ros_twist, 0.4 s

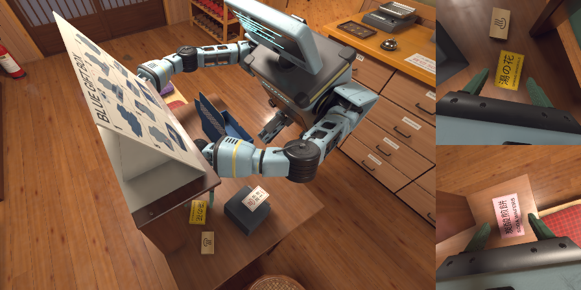R 752 -278 46, 30 -4 -95, -10 -99 1, 81. L 675 190 39, 26 36 -90, 81 -59 0, 81. Base. Camera 781 492 784, -33 -52 -79, -84 54 -1

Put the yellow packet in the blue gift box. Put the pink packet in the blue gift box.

right_twist: {linear: {x: 0.021, y: -0.003, z: -0.058}, angular: {x: 0.00, y: 0.01, z: 0.00}}
right_gripper: {position: 0.076}
left_twist: {linear: {x: 0.008, y: 0.009, z: -0.045}, angular: {x: 0.00, y: 0.00, z: -0.01}}
left_gripper: {position: 0.076}
cmd_vel: {linear: {x: 0.000, y: 0.000}, angular: {z: 0.000}}
